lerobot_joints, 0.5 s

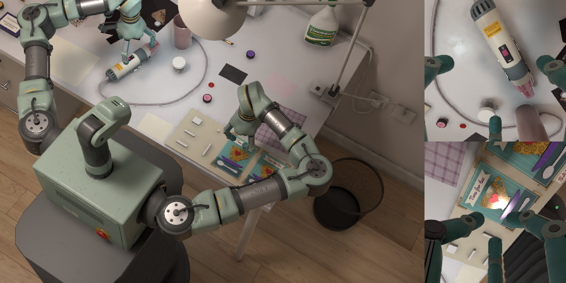R joints 98 44 -96 116 -118 106 37, 442 -198 121, -1 0 -100, -100 0 1, 30, tips 0 -23 147, 20 12 147, -20 11 146. L joints 90 46 -81 94 -132 123 81, 525 275 138, 0 0 -100, 26 97 0, 105, tips 0 61 147, 53 -30 147, -53 -30 146. Torso joints 255. Base. Camera -383 -464 1678, 43 19 -88, 53 -85 8
{"right_j1.pos": 98.3, "right_j2.pos": 44.4, "right_j3.pos": -95.5, "right_j4.pos": 115.7, "right_j5.pos": -118.0, "right_j6.pos": 106.2, "right_j7.pos": 37.3, "right_grip.pos": 21, "right_thumb_x.pos": 0.0, "right_thumb_y.pos": -23.4, "right_thumb_z.pos": 146.7, "right_index_x.pos": 20.4, "right_index_y.pos": 11.6, "right_index_z.pos": 146.6, "right_middle_x.pos": -19.6, "right_middle_y.pos": 11.2, "right_middle_z.pos": 146.1, "left_j1.pos": 89.6, "left_j2.pos": 46.2, "left_j3.pos": -80.6, "left_j4.pos": 94.4, "left_j5.pos": -132.0, "left_j6.pos": 122.6, "left_j7.pos": 80.9, "left_grip.pos": 74, "left_thumb_x.pos": 0.0, "left_thumb_y.pos": 60.5, "left_thumb_z.pos": 147.1, "left_index_x.pos": 52.6, "left_index_y.pos": -30.2, "left_index_z.pos": 146.6, "left_middle_x.pos": -52.7, "left_middle_y.pos": -30.2, "left_middle_z.pos": 146.5, "t1.pos": 254.8, "forward.pos": 0.0, "left.pos": 0.0, "turn_left.pos": 0.0}

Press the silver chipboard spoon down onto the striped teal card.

{"done": true}
